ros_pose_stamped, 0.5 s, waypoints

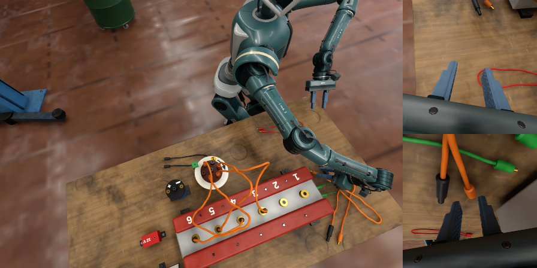R 448 -452 842, -52 17 -84, -30 -95 -1, 25. L 375 -164 928, 27 -69 -67, -95 -31 -7, 37. Base. Camera 59 -799 1711, -19 39 -90, 95 32 -7
right_pose: {position: {x: 0.4477, y: -0.4522, z: 0.8424}, orientation: {x: -0.947, y: 0.146, z: 0.282, w: 0.048}}
right_gripper: {position: 0.0253}
left_pose: {position: {x: 0.3753, y: -0.1640, z: 0.9275}, orientation: {x: 0.732, y: -0.549, z: 0.344, w: 0.210}}
left_gripper: {position: 0.0374}
base: {forward: 0.0000, left: 0.0000, turn_left: 0.000}

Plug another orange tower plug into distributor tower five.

right_pose: {position: {x: 0.4429, y: -0.4552, z: 0.8213}, orientation: {x: -0.966, y: 0.139, z: 0.217, w: 0.034}}
left_pose: {position: {x: 0.3755, y: -0.1643, z: 0.9245}, orientation: {x: 0.733, y: -0.548, z: 0.344, w: 0.209}}
base: {forward: -0.0001, left: -0.0001, turn_left: 0.000}
